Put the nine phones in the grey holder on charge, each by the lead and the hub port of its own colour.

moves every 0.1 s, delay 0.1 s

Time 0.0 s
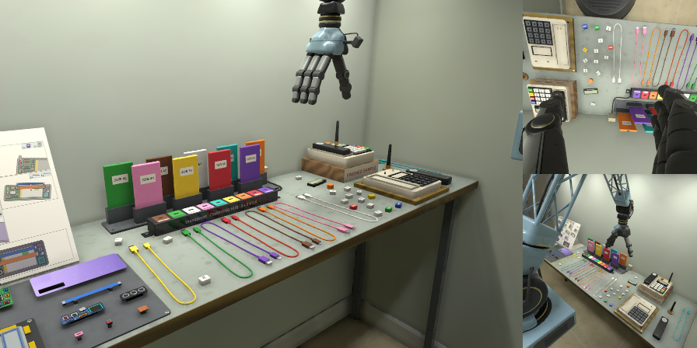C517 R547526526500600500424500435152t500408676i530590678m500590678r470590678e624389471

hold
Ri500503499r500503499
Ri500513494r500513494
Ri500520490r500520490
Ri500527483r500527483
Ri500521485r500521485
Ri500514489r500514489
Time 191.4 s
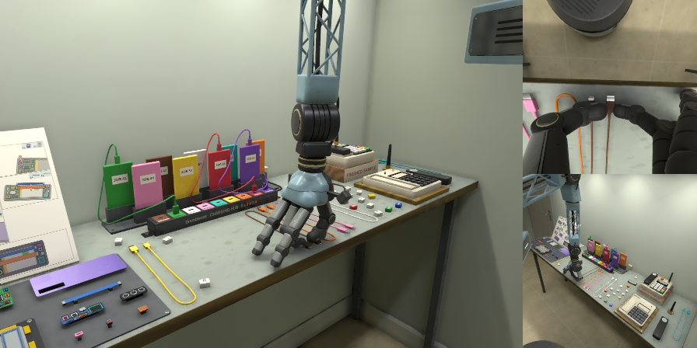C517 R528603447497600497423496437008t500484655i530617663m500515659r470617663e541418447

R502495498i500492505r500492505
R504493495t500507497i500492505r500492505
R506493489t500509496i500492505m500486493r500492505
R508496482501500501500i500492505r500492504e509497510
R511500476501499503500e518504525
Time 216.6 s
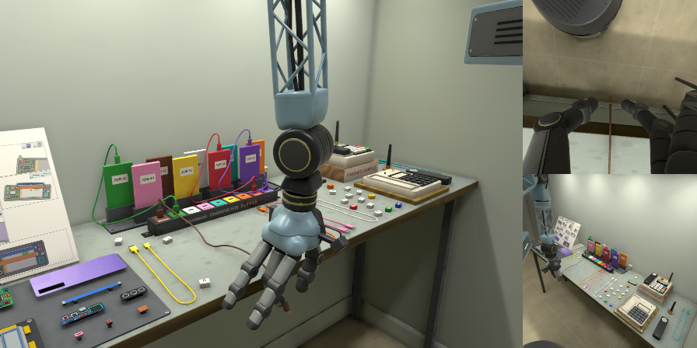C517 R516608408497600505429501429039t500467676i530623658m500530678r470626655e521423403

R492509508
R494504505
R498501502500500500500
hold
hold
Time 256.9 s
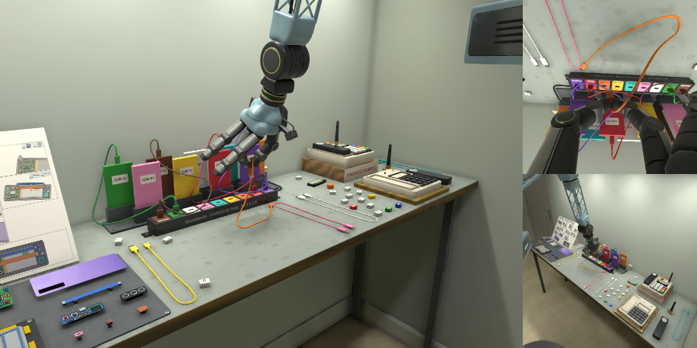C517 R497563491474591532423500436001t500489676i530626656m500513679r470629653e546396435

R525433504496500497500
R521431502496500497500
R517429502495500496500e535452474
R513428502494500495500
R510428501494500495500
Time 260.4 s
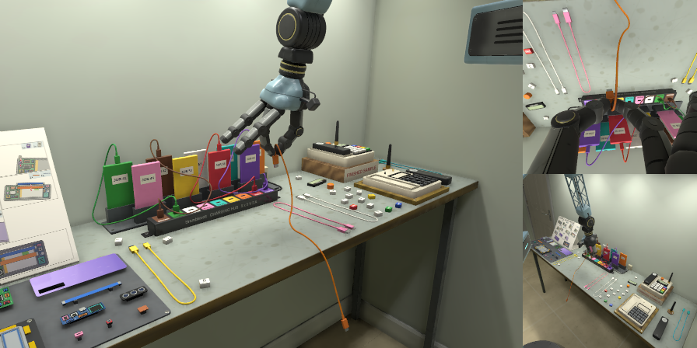C517 R511554480483598513417493445001t500489676i530626656m500513679r470629653e559381438

R472551536503501504500
R473544534502501503500
R474531533
R475518531501500502500e492531511
R479506526e495520507
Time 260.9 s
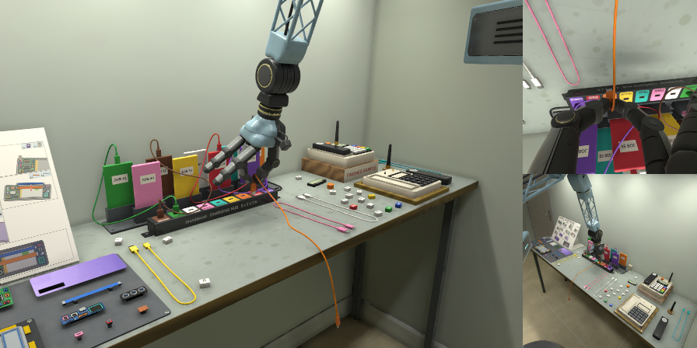C517 R497579498479596517416491446001t500489676i530626656m500513679r470629653e550408451

R484501519e497512504
Re499505502
R498499503
hold
hold
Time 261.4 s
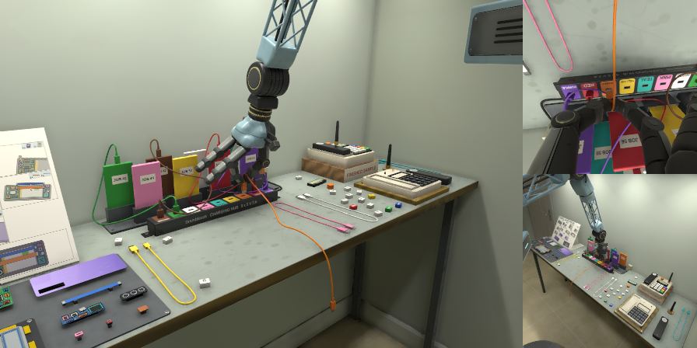C517 R490581506478596517416491446001t500489676i530626656m500513679r470629653e548414453

hold
hold
hold
hold
hold
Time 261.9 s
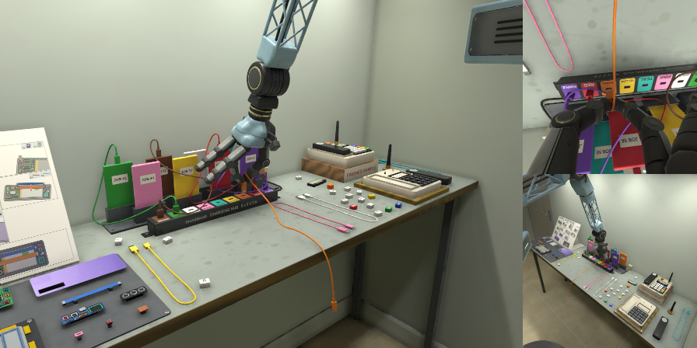C517 R490581506478596517416491446001t500489676i530626656m500513679r470629653e548414453

hold
hold
hold
hold
R500501500501502501500
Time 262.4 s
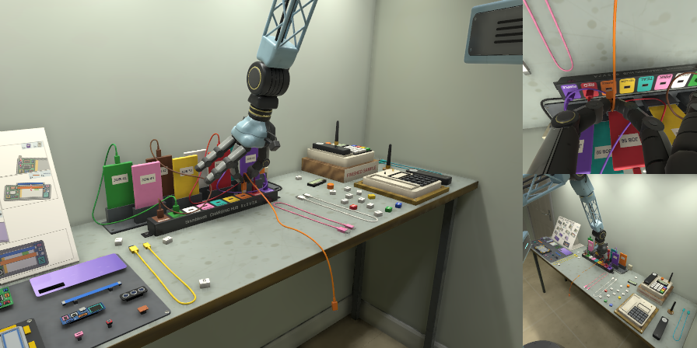C517 R490581506478596517416491446001t500489676i530626656m500513679r470629653e548414453

R500503500502504502500
R500504500503505502500
R500503501503505502500
R500502501
hold
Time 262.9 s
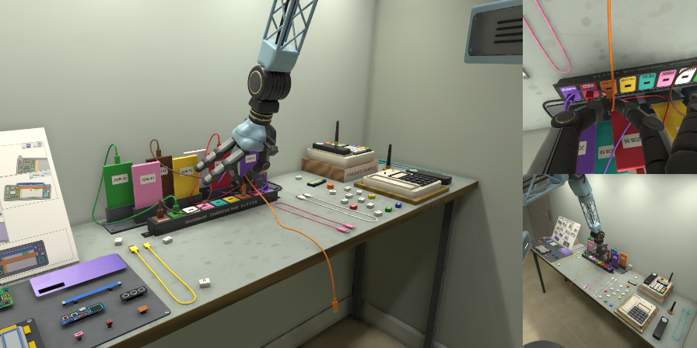C517 R490582506477595522413490451001t500489676i530626656m500513679r470629653e546415451

R500500500
hold
hold
hold
R500501500500501500500
R499502500500502500500
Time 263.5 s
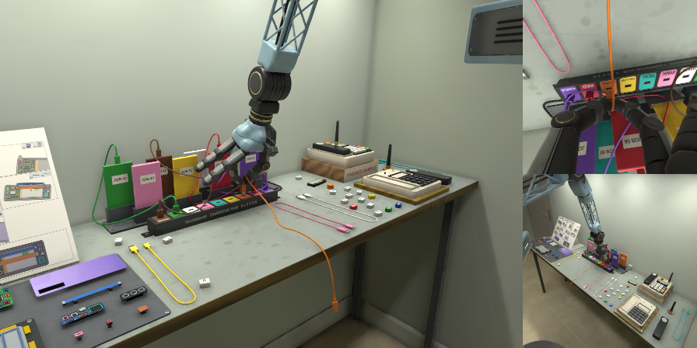C517 R490583506476594523413490452001t500489676i530626656m500513679r470629653e546415451

R499503500
R499502501
R500503501
R500503501
R501504500
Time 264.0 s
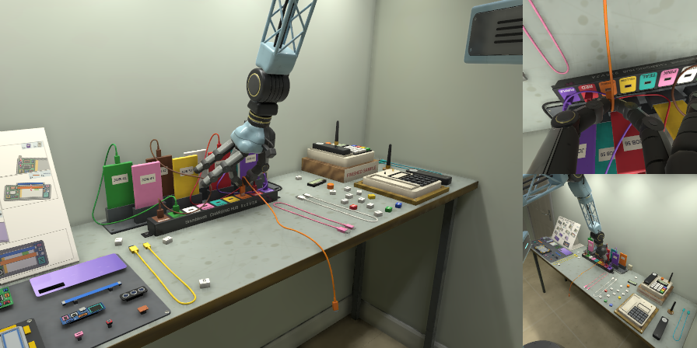C517 R490584506477594523412490453001t500489676i530626656m500513679r470629653e545416450

R501504500
R500504500
hold
hold
R501503499
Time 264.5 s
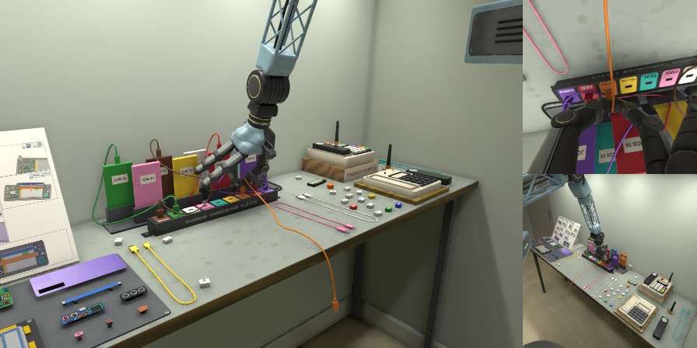C517 R489584507477594523412490453001t500489676i530626656m500513679r470629653e545417451

hold
hold
hold
R501504500499501501500
R501505500499502502500
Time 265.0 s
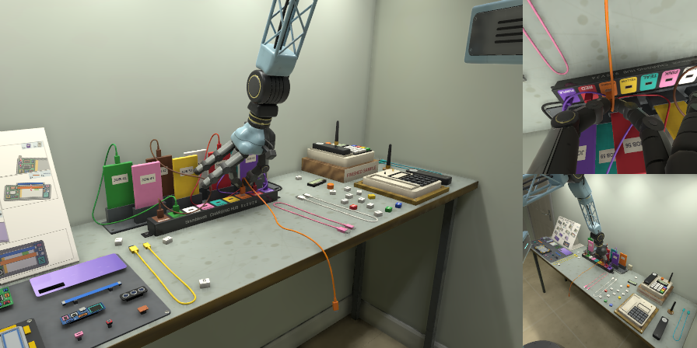C517 R490584507477594523412490453001t500489676i530626656m500513679r470629653e545417451

R501506500
R501507499t500500499m500492497
Rm500491496
R501506500t500501498
R501506500t500503498
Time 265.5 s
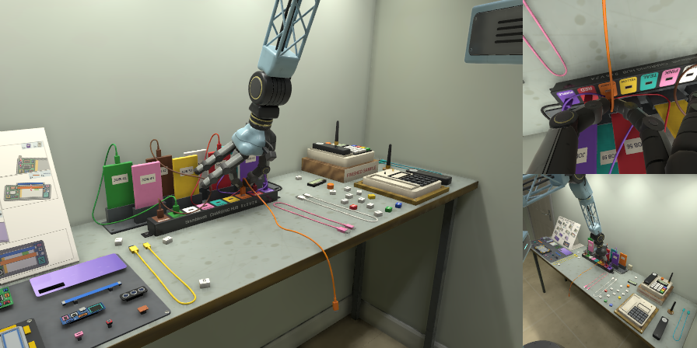C517 R490585507475594523412488455001t500488675i530626656m500512678r470629653e546417452

Rt500504499
Rt500506500
hold
hold
hold
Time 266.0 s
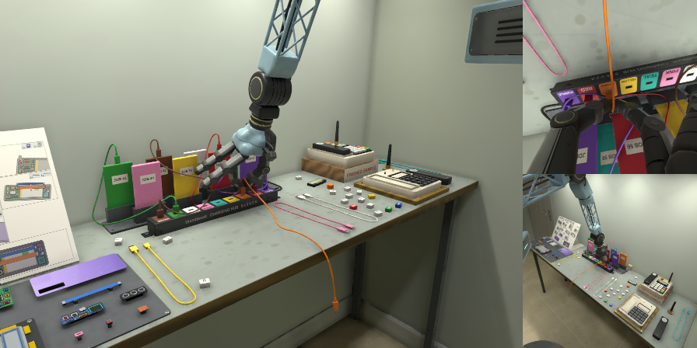C517 R490585507475594523412488455001t500490675i530626656m500513678r470629653e546418453

R501507500499499501500
R501508500
R502510500499499501500t500499500m500493499
R500511498
R501511498t500498500
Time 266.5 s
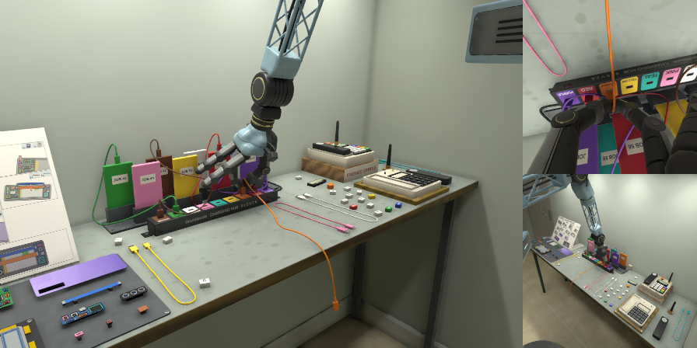C517 R490586507473594523412486454001t500489675i530626656m500514678r470629653e548418455

R501511499m500493498
R501509500t500501500m500492497
Rt500502500m500492497
hold
hold
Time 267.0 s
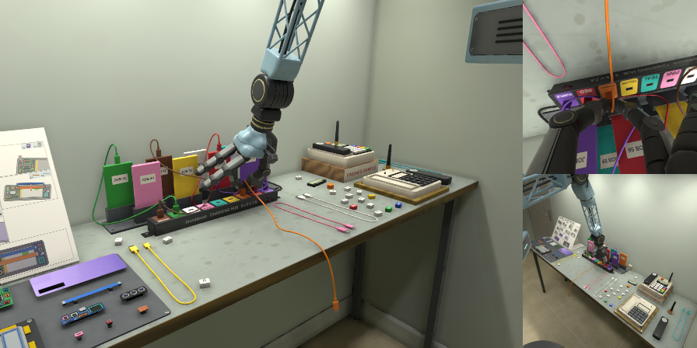C517 R490587507473594523412486454001t500488674i530626656m500513678r470629653e548419456

R500503500
R500499500
R500499500
Rm500493498
Rt500504500m500493498
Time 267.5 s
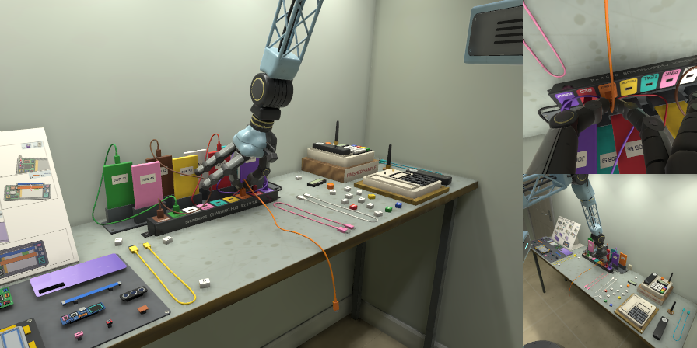C517 R490586507474594522412486454001t500488675i530626656m500512678r470629653e548418455

Rt500506499m500492497
Rt500499500m500504500
Rt500494499
Rt500496498m500504499
Rt500496498m500504499
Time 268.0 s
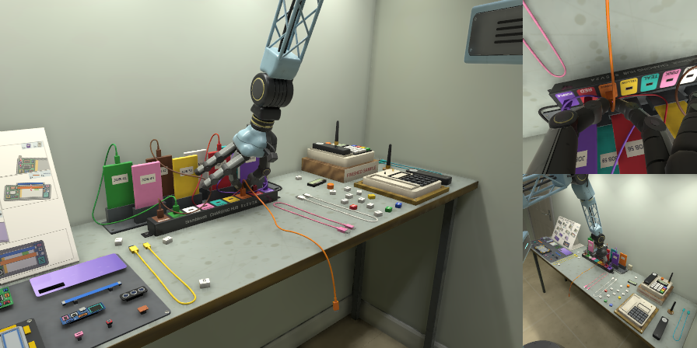C517 R490586507474594522412486454006t500486675i530626656m500515678r470629653e548418455

Rt500497500m500504499
Rt500498501m500506500
Rt500499502m500506501
Rm500505501
hold
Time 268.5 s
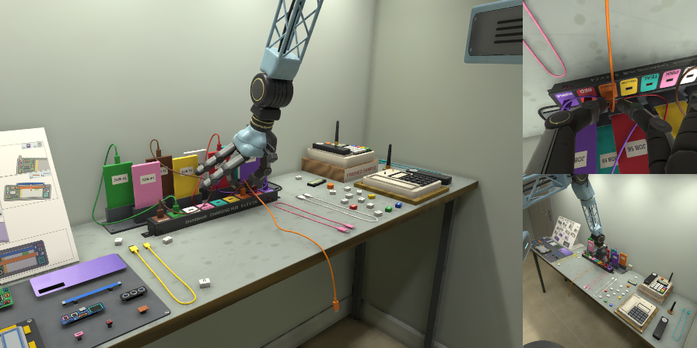C517 R490586507474594522412486454015t500483675i530626656m500522677r470629653e548418455

hold
R502494499
R504488497
R505481496
R507477494
R507476494
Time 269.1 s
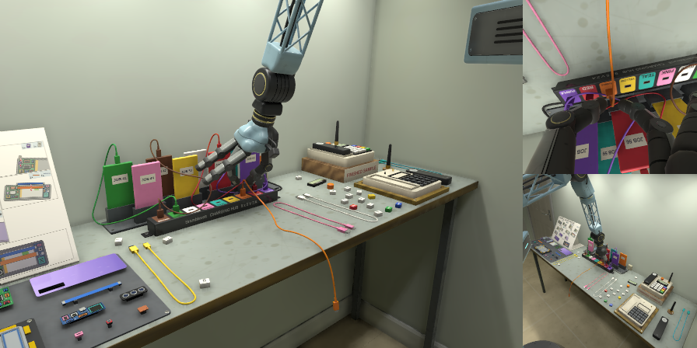C517 R491582506473594522412486454018t500483676i530626656m500524678r470629653e550414455

R506478495
R504486497
hold
hold
hold
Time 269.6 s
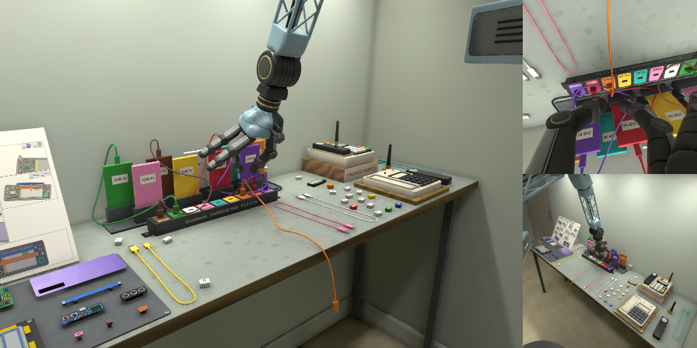C517 R493573504473594522412486454018t500483676i530626656m500524678r470629653e552405452

Rt500492500m500506500
Rt500493500
Rt500492500m500505500
Rt500491500
Rt500491500
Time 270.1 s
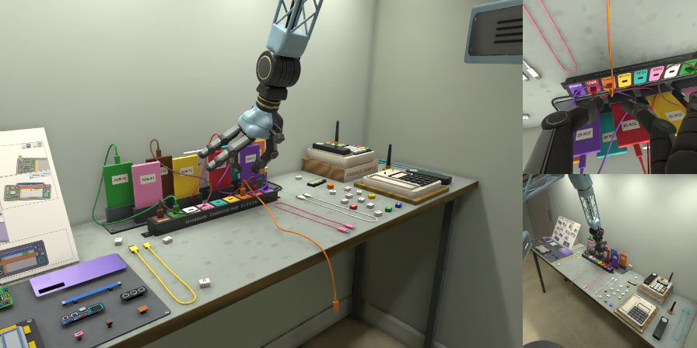C517 R493573504474594522412486454029t500477676i530626656m500530678r470629653e552405452

Rt500493500
hold
hold
hold
R509502488
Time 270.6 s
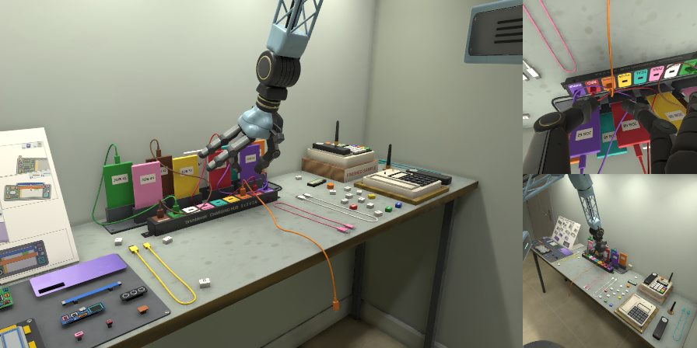C517 R493573504474594522412486454039t500468676i530626656m500530678r470629653e552405452

R518504474
R528505461
R533506454
R536507450e508490501
R537508447
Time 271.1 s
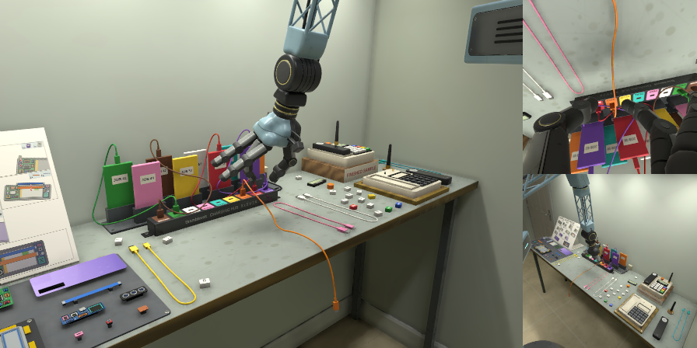C517 R504575490473594522412486454039t500468676i530626656m500530678r470629653e554401452

R539509447
R538509447
R537510446
R538512447
R537514447501498499500e489517500
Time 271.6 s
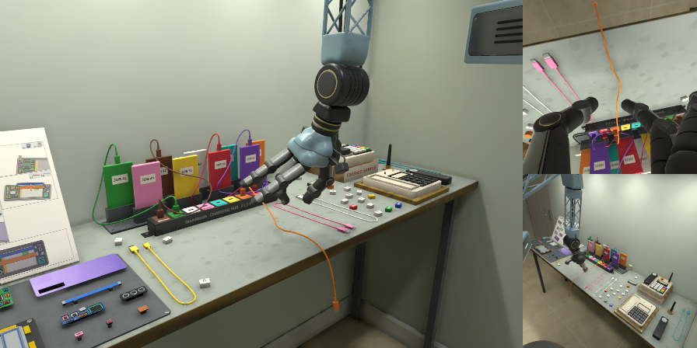C517 R525581459473594522412486454039t500468676i530626656m500530678r470629653e556400452

R537517448503495499500
R536522450504493499500
R534528452504493498500
R528536461505493498500
R522542470505493498500e469563488
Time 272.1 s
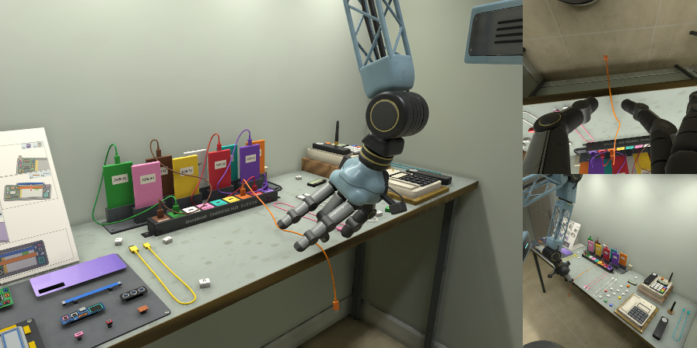C517 R542590435472593525416489446039t500468676i530626656m500530678r470629653e545415450

R516548480505493499500e475568491
R511552488504494499500e480567490
R505549495503495499500e486555492
R498540501502497499500e493541495
R497525504
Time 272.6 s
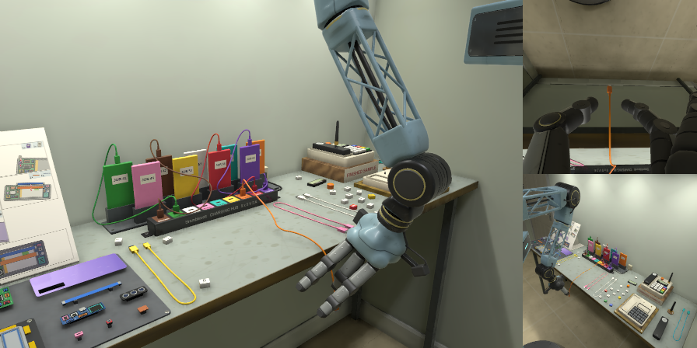C517 R550615426471591529423496436039t500468676i530626656m500530678r470629653e533448444

R498510503500499500500
hold
hold
R501500500
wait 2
R498503501500502497500
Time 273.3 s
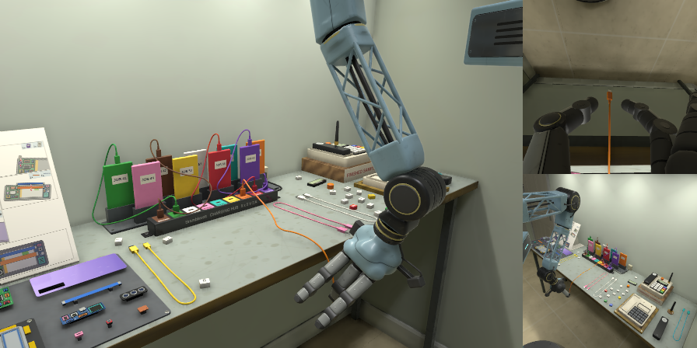C517 R549621427471591529424497435039t500468676i530626656m500530678r470629653e532454444

R494508503499505493500
R490512505498508488500
R488513507497510485500
R488509509497508487500
R489505510498505492500
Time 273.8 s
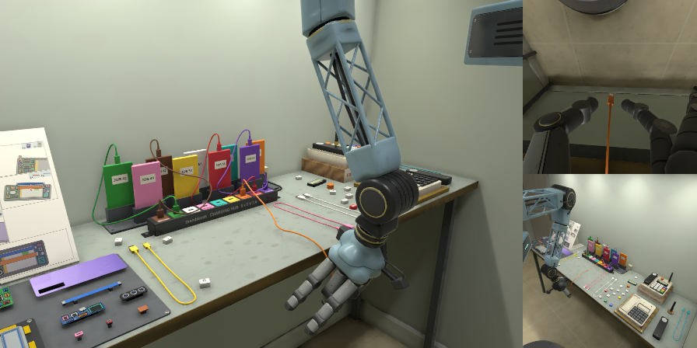C517 R546626429488595529418507443039t500468676i530626656m500530678r470629653e528450436

R493502508
R497501504500501499500
R499500501
hold
hold
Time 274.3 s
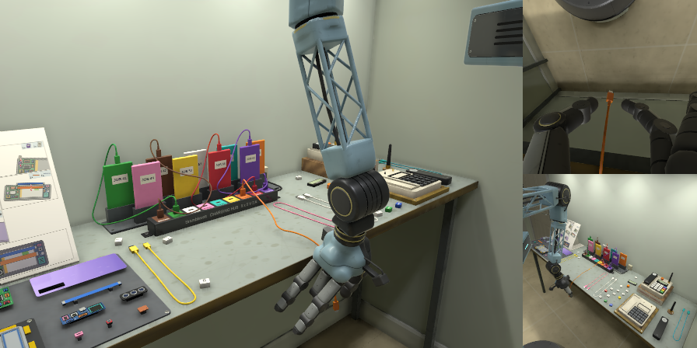C517 R543628432496596528416512446039t500468676i530626656m500530678r470629653e525448431

Rt500502500m500498500
Rt500506502m500496501
hold
Rt500507501m500496501
Rt500509499m500495500
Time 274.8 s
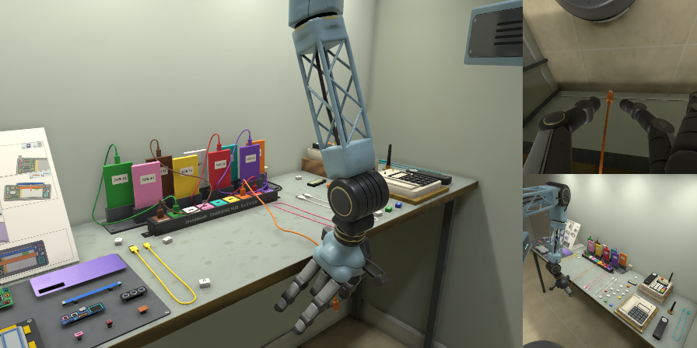C517 R543628432496596528416512446032t500472677i530626656m500527679r470629653e525448431

Rt500510499m500495500
Rt500510499m500494500
Rt500510498m500494499
Rt500508498m500494499
Rm500494499
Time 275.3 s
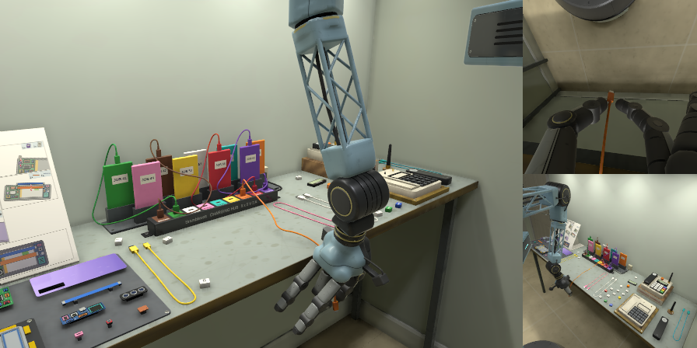C517 R543628432496596528416512446010t500485676i530626656m500519679r470629653e525448431

Rm500494499
Rt500503500m500494499
Rt500504500m500494499
R501497499t500505499m500493498
R505485495m500492498
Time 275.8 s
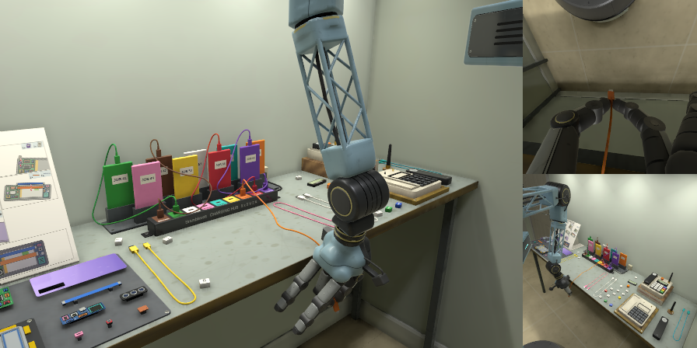C517 R543628432496596528416512446002t500489676i530626656m500514679r470629653e525448431

R508471490m500491497
R510456487t500504498e504459496
R510446488t500504497e508449497
R507442494e513442499
R503443498e515439494
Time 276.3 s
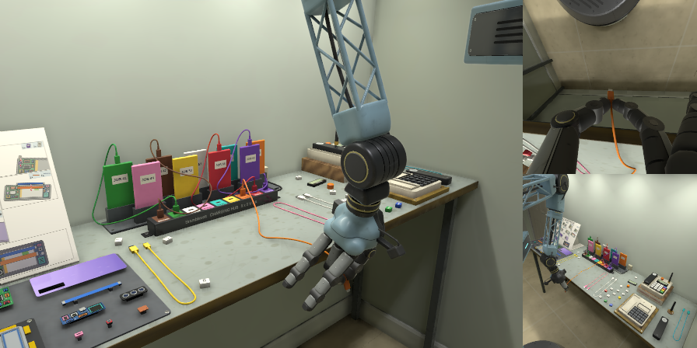C517 R547611427496596528416512446001t500489675i530626656m500513679r470629653e527432430

R498444503e516438485
R495445507e518437480
R493445510e521437477
R492446511e523439473
R491446511
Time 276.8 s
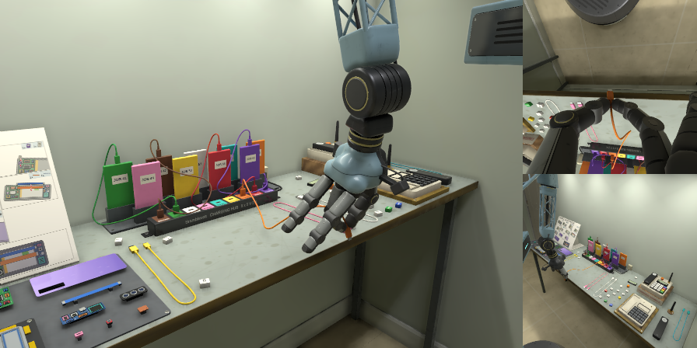C517 R545581429495596528417512446001t500488675i530626656m500513678r470629653e537400424

R489447513500498500500
R489446514500497501500
R488446518501497501500
R485445521501497501500
R482447523501496501500
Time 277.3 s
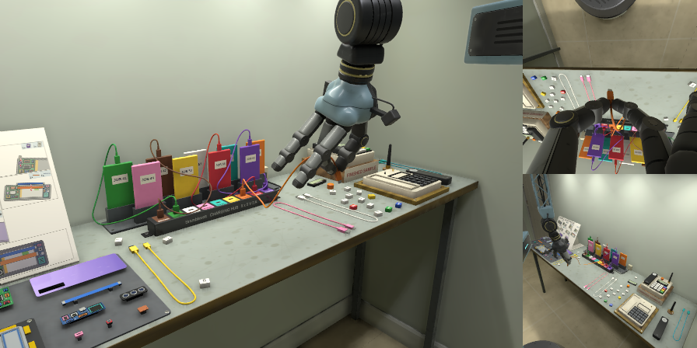C517 R539550437493596528419511443001t500488675i530626656m500512678r470629653e553371407

R480449527501495502500
R479452531501495502500
R477454536502495502500
R474457539502495502500
R471461544502494502500
